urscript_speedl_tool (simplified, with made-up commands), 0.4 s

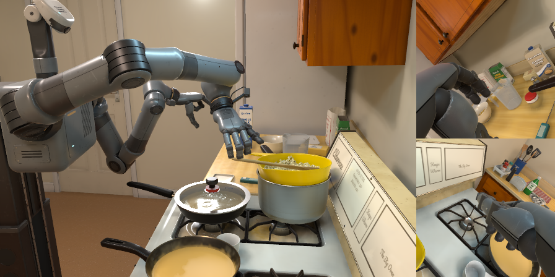R 80 332 981, 16 99 -3, 14 -5 -99, 0, tips 67 95 79, 27 81 105, 6 84 111, -16 79 105. L -23 303 1331, 42 88 23, -76 48 -43, 65, tips 17 -6 124, 27 -87 124, 6 -88 125, -13 -40 67. Base. Camera 1507, -1 28 96, 100 3 0

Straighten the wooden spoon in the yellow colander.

right: speedl(in_tool([0.068, -0.151, 0.088, 0.18, -0.02, 0.45]), a=5)
right: rq_move(255)
right: set_thumb([0.000, 0.000, 0.000])
right: set_index([0.000, 0.000, 0.000])
right: set_middle([0.000, 0.000, 0.000])
right: set_ring([0.000, 0.000, 0.000])
left: speedl(in_tool([0.000, 0.000, 0.000, 0.00, 0.00, 0.00]), a=5)
left: rq_move(83)
left: set_thumb([0.000, 0.000, 0.000])
left: set_index([0.000, 0.000, 0.000])
left: set_middle([0.000, 0.000, 0.000])
left: set_ring([0.000, 0.000, 0.000])
set_base([0.000, 0.000, 0.000])
